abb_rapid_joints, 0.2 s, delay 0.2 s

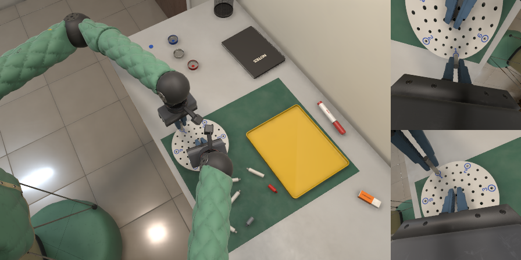R joints -65 131 54 110 136 -32 -50, 767 -129 24, 13 70 -70, 98 -18 0, 7. L joints 83 22 -75 100 86 -103 -10, 740 -49 53, 0 1 -100, -100 -7 0, 11. Torso joints 509. Camera 597 -501 934, 18 41 -89, 87 -49 -6
T_ROB_R: MoveAbsJ [-64.9,131.2,53.9,109.6,135.8,-31.5,-50.2], vmax, fine, tool0;
T_ROB_R: g_MoveTo 7.4;
T_ROB_L: MoveAbsJ [83.5,22.4,-75.2,100.2,85.8,-103.4,-9.7], vmax, fine, tool0;
T_ROB_L: g_MoveTo 10.7;
Set_torso [508.8];

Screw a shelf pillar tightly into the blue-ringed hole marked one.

T_ROB_R: MoveAbsJ [-64.8,131.5,53.5,109.5,135.7,-31.7,-49.9], vmax, fine, tool0;
T_ROB_R: g_MoveTo 8.7;
T_ROB_L: MoveAbsJ [84.5,22.6,-76.5,100.3,86.3,-102.4,-61.7], vmax, fine, tool0;
T_ROB_L: g_MoveTo 0.0;
Set_torso [506.9];
